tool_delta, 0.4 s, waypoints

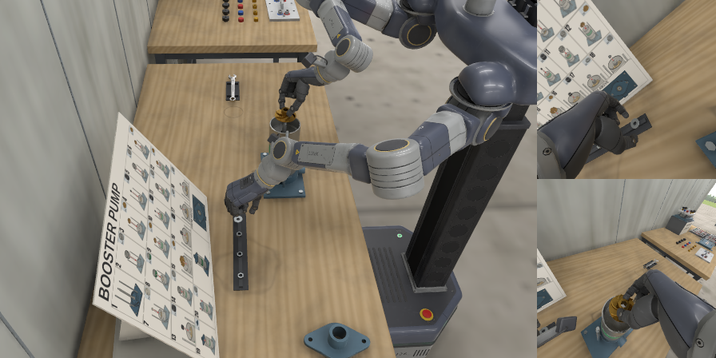R 65 714 993, -32 92 -22, -57 0 82, 8, tips 16 31 124, 15 64 125, 7 45 63, -10 42 56, -22 41 51. L -47 907 803, 0 100 1, 100 0 8, 21, tips 15 -22 125, 15 -72 126, 6 -43 74, -10 -40 66, -22 -39 60. Base. Camera 959, 2 70 71, 100 -2 0

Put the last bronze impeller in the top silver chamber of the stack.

R498499506505500489492t501511497i502489497m500500500r500500500l500500500 L500500500500500500501t500500500i500500500m500500500r500500500l500500500 B500500500
